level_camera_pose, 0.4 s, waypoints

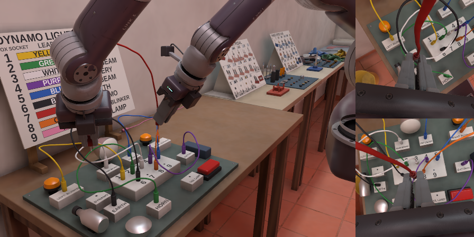R -37 260 728, -46 82 33, 59 1 81, 10. L -183 266 614, -13 83 55, 97 -1 24, 10. Base. Camera 468, 0 34 94, 100 0 0
R491565432454582533559501581010 L454566403487583555597499524010 B500500500

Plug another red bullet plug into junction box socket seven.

R488585430453582533558501581000 L454586405487583555597499525000
